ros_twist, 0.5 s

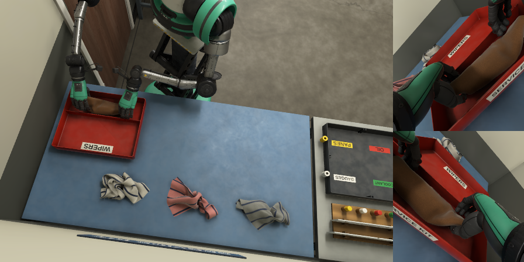R 567 -103 860, 8 7 -99, 71 70 11, 35, tips 15 22 125, 21 72 126, 4 72 126, -12 72 122, -27 74 110. L 459 56 849, 12 4 -99, -94 -32 -12, 35, tips 15 -22 124, 21 -72 125, 4 -72 125, -12 -72 121, -27 -74 109. Base. Camera 707 639 2083, -31 -19 -93, -67 74 7

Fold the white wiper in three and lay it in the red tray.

right_twist: {linear: {x: 0.010, y: -0.013, z: 0.053}, angular: {x: 0.00, y: 0.00, z: 0.00}}
right_gripper: {position: 0.044}
right_thumb: {thumb_x: 0.000, thumb_y: -0.009, thumb_z: 0.000}
right_index: {index_x: 0.000, index_y: 0.011, index_z: 0.000}
right_middle: {middle_x: 0.000, middle_y: 0.011, middle_z: 0.000}
right_ring: {ring_x: 0.000, ring_y: 0.011, ring_z: 0.000}
right_little: {little_x: 0.000, little_y: 0.012, little_z: 0.000}
left_twist: {linear: {x: -0.012, y: 0.019, z: 0.053}, angular: {x: 0.00, y: 0.00, z: 0.00}}
left_gripper: {position: 0.045}
left_thumb: {thumb_x: 0.000, thumb_y: 0.006, thumb_z: 0.000}
left_index: {index_x: 0.000, index_y: -0.008, index_z: 0.000}
left_middle: {middle_x: 0.000, middle_y: -0.008, middle_z: 0.000}
left_ring: {ring_x: 0.000, ring_y: -0.004, ring_z: -0.001}
left_little: {little_x: 0.000, little_y: -0.006, little_z: 0.000}
cmd_vel: {linear: {x: 0.000, y: 0.000}, angular: {z: 0.000}}
